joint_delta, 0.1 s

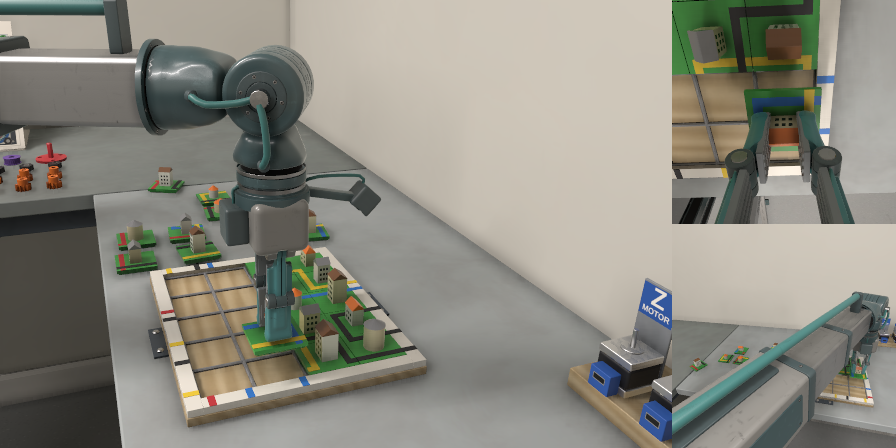R joints 27 91 116 116 0 -92 -27, 668 -311 74, 0 0 -100, 1 -100 0, 18. Torso joints 594. Base. Camera 522 -851 404, 34 86 -38, 93 -35 2

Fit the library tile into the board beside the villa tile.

R501482500500501518494482 B500500500
